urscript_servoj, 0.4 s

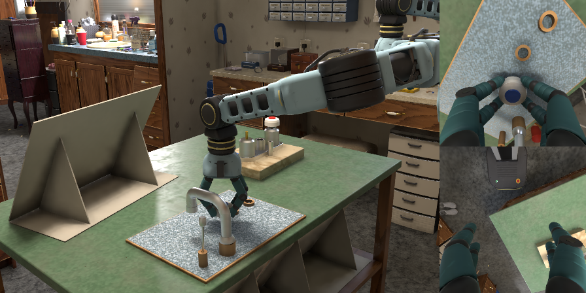R joints 101 7 -82 101 103 -97 5, 343 61 1085, 0 0 -100, 0 100 0, 112, tips 19 -66 131, 19 66 131, -19 66 131, -19 -66 131. L joints 85 116 -104 100 -91 72 -136, 247 606 890, 0 0 -100, -50 -87 0, 24, tips 19 20 130, 19 -20 130, -19 -20 130, -19 20 130. Torso joints 717. Base. Camera -618 1008 1356, 86 -40 -32, -43 -90 -3
servoj([1.7623, 0.1301, -1.4286, 1.7587, 1.7908, -1.6962, 0.0855]) # right
rq_move(0) # right
set_thumb([0.019, -0.066, 0.131]) # right
set_index([0.019, 0.066, 0.131]) # right
set_middle([-0.019, 0.066, 0.131]) # right
set_ring([-0.019, -0.066, 0.131]) # right
servoj([1.4904, 2.0202, -1.8084, 1.7385, -1.5921, 1.2556, -2.3733]) # left
rq_move(201) # left
set_thumb([0.019, 0.020, 0.130]) # left
set_index([0.019, -0.020, 0.130]) # left
set_middle([-0.019, -0.020, 0.130]) # left
set_ring([-0.019, 0.020, 0.130]) # left
set_torso([0.717])
set_base([0.000, 0.000, 0.0000])

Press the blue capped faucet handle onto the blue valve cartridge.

servoj([1.7612, 0.1301, -1.4299, 1.7593, 1.7894, -1.6947, 0.0856]) # right
servoj([1.5588, 1.8001, -1.6997, 1.8080, -1.6054, 1.4329, -2.0716]) # left
rq_move(236) # left
set_thumb([0.018, 0.002, 0.123]) # left
set_index([0.019, 0.008, 0.117]) # left
set_middle([-0.019, 0.008, 0.116]) # left
set_ring([-0.019, -0.008, 0.117]) # left
set_torso([0.718])
set_base([0.000, 0.000, 0.0001])
